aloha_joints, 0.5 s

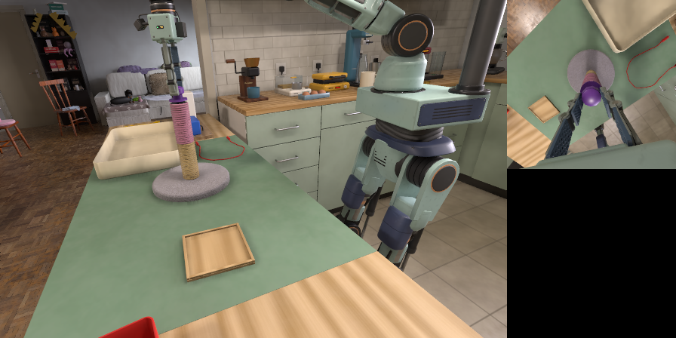R joints 20 58 33 40 -29 88 -166, 688 -112 322, 0 -1 -100, -24 -97 1, 40. Torso joints 443. Base. Camera 627 731 409, -17 -90 -41, -98 21 -5
[0.355, 1.010, 0.584, 0.690, -0.498, 1.531, -2.899, 0.29, 0.443, 0.000, 0.000, 0.000]

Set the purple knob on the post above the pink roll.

[0.316, 0.996, 0.453, 0.691, -0.388, 1.512, -2.111, 0.20, 0.443, 0.000, 0.000, 0.000]
